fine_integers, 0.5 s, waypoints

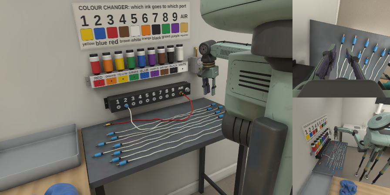R 713 -320 94, 3 -13 -99, -98 -19 0, 30. Base. Camera -10 360 416, 88 -35 -33, -40 -91 -8
71284,-32023,9417,23556,-19425,1577,2975,0,0,0

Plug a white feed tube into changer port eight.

71189,-33310,5613,21338,-21712,1397,2977,5,1,0
